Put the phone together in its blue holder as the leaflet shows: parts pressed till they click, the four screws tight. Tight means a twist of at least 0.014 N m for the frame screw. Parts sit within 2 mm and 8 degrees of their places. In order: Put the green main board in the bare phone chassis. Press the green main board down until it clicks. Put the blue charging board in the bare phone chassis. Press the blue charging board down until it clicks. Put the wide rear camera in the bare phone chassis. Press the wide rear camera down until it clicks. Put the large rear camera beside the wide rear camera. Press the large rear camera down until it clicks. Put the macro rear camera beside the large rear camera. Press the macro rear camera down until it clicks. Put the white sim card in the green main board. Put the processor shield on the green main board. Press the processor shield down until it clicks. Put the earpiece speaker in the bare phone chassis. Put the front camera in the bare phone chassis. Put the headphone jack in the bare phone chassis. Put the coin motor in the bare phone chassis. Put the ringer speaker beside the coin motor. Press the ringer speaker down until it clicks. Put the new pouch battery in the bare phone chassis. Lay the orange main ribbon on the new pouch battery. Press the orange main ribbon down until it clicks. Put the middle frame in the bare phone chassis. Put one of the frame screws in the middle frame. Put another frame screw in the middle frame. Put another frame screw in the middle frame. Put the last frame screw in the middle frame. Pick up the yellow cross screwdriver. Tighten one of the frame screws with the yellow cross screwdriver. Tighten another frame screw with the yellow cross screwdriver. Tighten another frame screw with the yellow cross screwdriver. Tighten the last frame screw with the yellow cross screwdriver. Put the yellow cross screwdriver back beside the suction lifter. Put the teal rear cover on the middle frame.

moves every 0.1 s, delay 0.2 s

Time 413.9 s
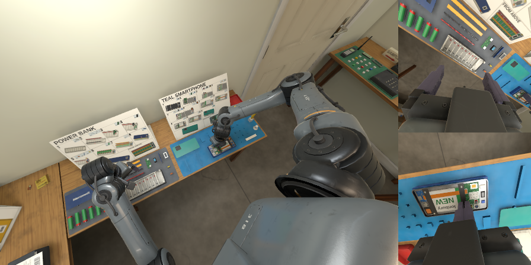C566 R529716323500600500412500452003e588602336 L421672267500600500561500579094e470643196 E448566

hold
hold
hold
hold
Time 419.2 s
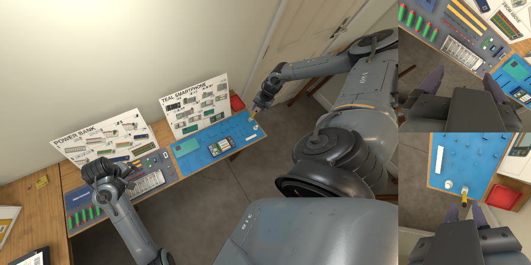C566 R589693371500600500421500561034e613565331 L421672267500600500561500579094e470643196 E448566

R500530500
R500529500
R500525500
R501520500
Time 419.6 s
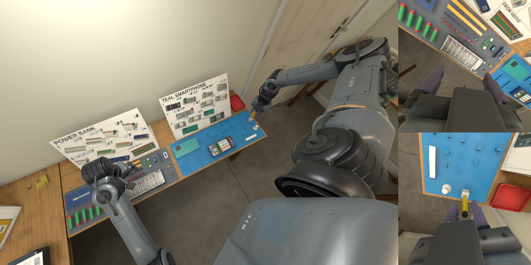C566 R589704371500600500424500565034e610575333 L421672267500600500561500579094e470643196 E448566

R501511500
R500504500500500500466
hold
hold
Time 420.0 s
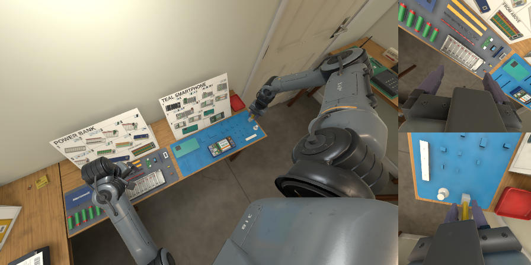C567 R589712371500600500424500565034e608579334 L421671267500600500561500579094e470643196 E448566

hold
hold
hold
hold
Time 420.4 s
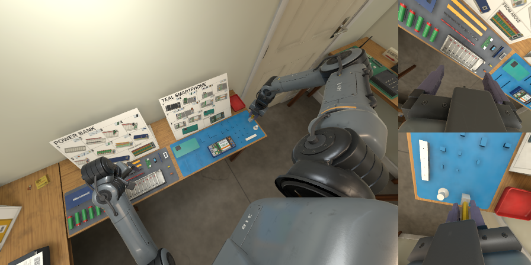C566 R589712371500600500424500565013e608579334 L421672267500600500561500579094e470643196 E448566

hold
hold
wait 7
R501494499
R501487499
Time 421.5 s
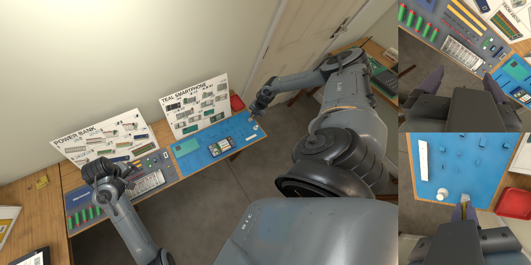C566 R589711371500600500424500565012e608579334 L421671267500600500561500579094e470643196 E448566

R501481499
R501479499
R501480499
R501485499
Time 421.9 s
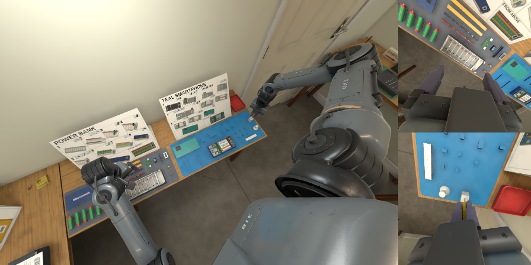C566 R589705371500600500424500565012e610573333 L421671267500600500561500579094e470643196 E448566

R499492501
R499497501
hold
hold
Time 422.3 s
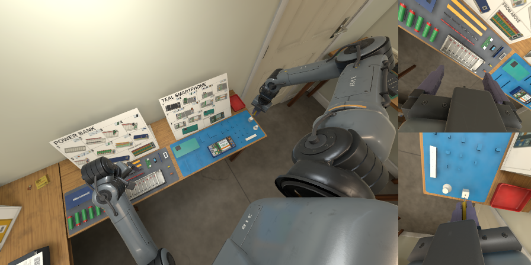C566 R589700371500600500424500565012e611570332 L421672267500600500561500579094e470643196 E448566

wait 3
R497493497500496500504
R494487494500490500500
R488488487500478500500
R482493480500467500500
